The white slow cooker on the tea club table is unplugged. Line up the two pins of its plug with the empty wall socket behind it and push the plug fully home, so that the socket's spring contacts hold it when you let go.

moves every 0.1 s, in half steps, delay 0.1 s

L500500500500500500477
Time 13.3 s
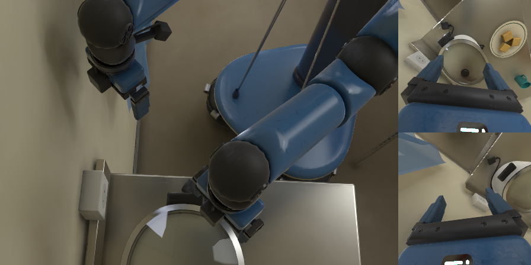C568 R474709351500600500569500427094e514674415 L519707296500600500568500427094e574673348

R504506499496500501500 L492506502494494502500
R506518494491500505500 L478514504486482502500
R513530494488502508500 L469520507482474503500
R517536495484502509500 L466522510480472504500
R523540501482502510500 L467520514478472503500
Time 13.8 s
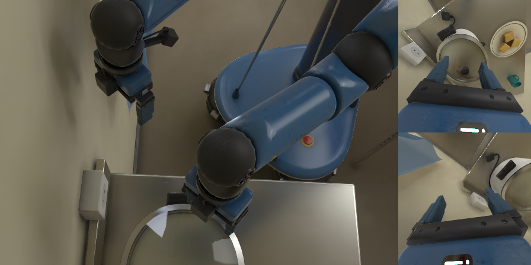C568 R476713349496600493568498427094e517678418 L514710297499599490578494438071e573675352

R532540509481504508500 L469518516478470503500
R539536519483504505500 L474516518480470502500
R547532530487502504500 L477516520480470502500
R547528538489502503500 L478514523480470502500
R545524545488502502500 L480512525482468501500
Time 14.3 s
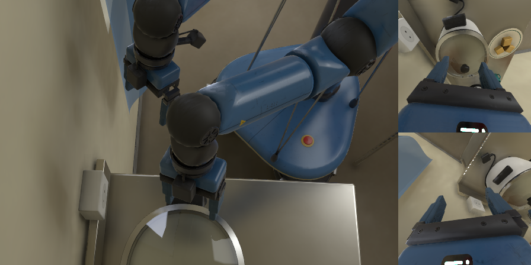C568 R486724354489597478567490426094e527694431 L506716302504595470593486465071e569679361

R541518552489502499500 L483508526482468501500
R538514557491502497500 L484506530482468501500
R533512561493502496500 L485508532482468501500
R527508561494502495500 L486506531482470501500
R522504560496500493500 L491504532482470501500
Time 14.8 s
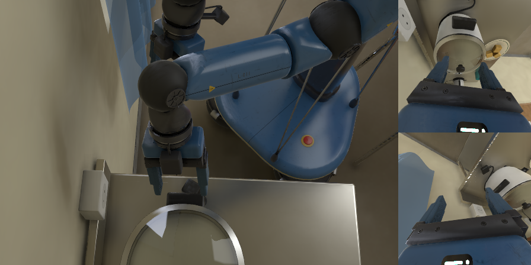C568 R496728370490594469565482426094e538706449 L501718310514589456599484498071e565679369

R520502559498500492500 L491502534482468501500
R519500555502500491500 L492502536482468501500
R515498550502500493500 L495500537482468501500
R511498543503500495500 L497500539482468503500
R510498534505500494500 L500498540482470503500
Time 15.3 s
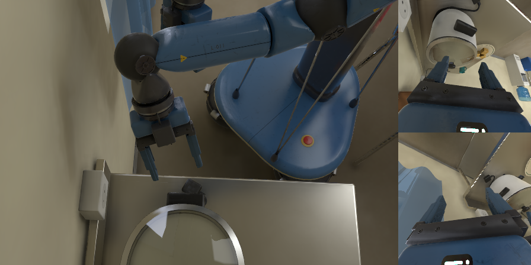C568 R501728386497595468563477426094e544710463 L499719321529579446593489534071e558674377

R509496522 L502496541484470501500
R503498510501500498500 L506494542484468501500
L509490543484468501500
L511490543485470500500
L507492529490480501500
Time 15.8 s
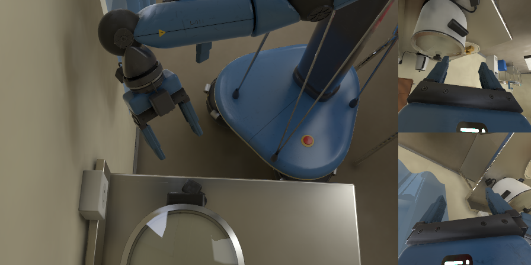C568 R502728389499595469563477426094e544711464 L500717331543572445581497559071e553670381

L504496513
L502498501498498501500
L502500499
hold
hold
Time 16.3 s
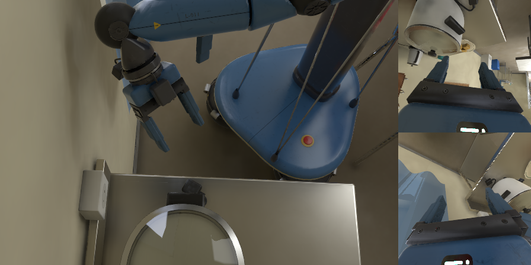C568 R502728389499595469563477426094e544710464 L501717334546570445577500564071e552668383

R501502502 L500502500
R501510502e500510500 L500508500e499508498
R500520500e499520498 L500518500e499520498
R500528500e498530499 L500528500e500530500
R500536500e499536498 L500538500e500536500
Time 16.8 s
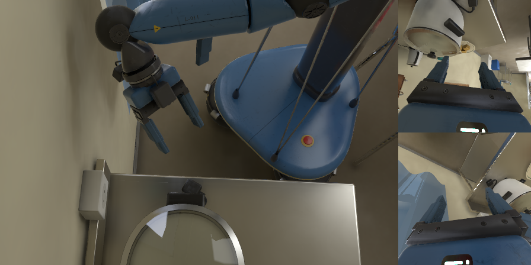C568 R502731389499595469563477426094e544713464 L501720334546570445577500564071e552670383

R500544500e501540502 L500546500e499538498
R500548500e502540501 L500548500e498536499
R500546500e501540502 L500546500e498536499
R502540501e500540500 L500540500e500540500
R502538501e499540498 L502538499e500542500
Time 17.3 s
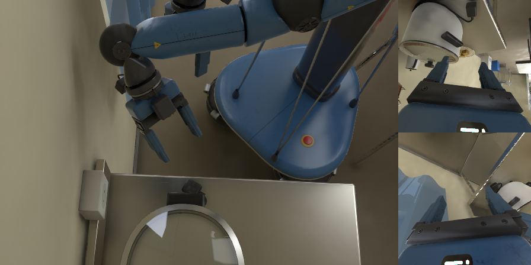C568 R502744389499595469563477426094e544724464 L501733334546570445577500564071e551680383

R500540500e499540498 L502540499e500540500
R500538500e499540498 L500538500e500540500
R500538500e499540498 L500538500e500542500
R500540500e499540498 L501540502e500540500
R500540500e499540498 L501540502e500540500
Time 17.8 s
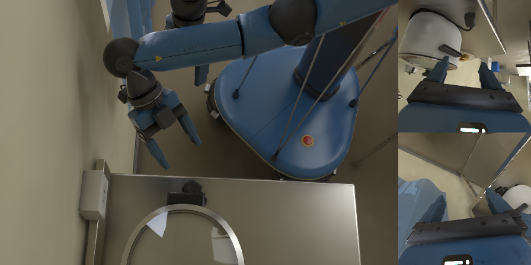C568 R502755389499595469563477426094e544735464 L501744334546570445577500564071e551691383

R500540500e499540498 L500540500e500540500
R500538500e499540498 L502538499e500540500
R500538500e500538500 L502538499e500538500
R500536500e499538498 L500536500e500538500
R501538502e499540498 L500536500e500538500
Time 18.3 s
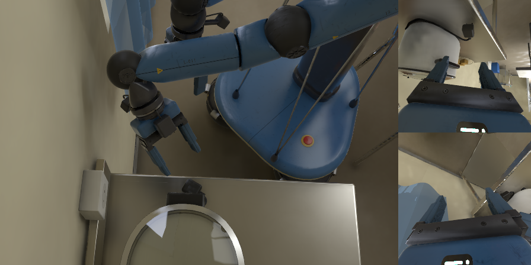C568 R502767389499595469563477426094e544748464 L501756334546570445577500564071e551705383

R501538502e499540498 L500538500e500540500
R502540499e500540500 L500540500e500540500
R502536499e499540498 L500538500e500540500
R500538500e499540498 L500538500e500540500
R500540500e499540498 L501540502e500540500
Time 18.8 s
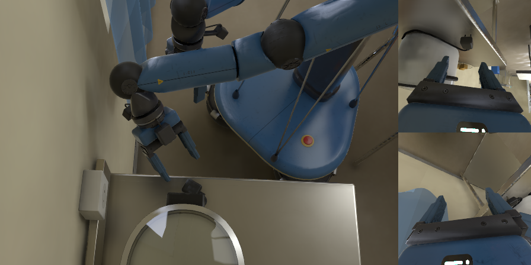C568 R503777389499595469563477426094e544757464 L501766334546570445577500564071e551714383

R500540500e500540500 L501540502e500540500
R501536502e499540498 L500534500e500540500
R501526502e496540493 L500526500e502544499
R500516500e496526495 L502516499e502530499
Re499508498 L502508499e500510500
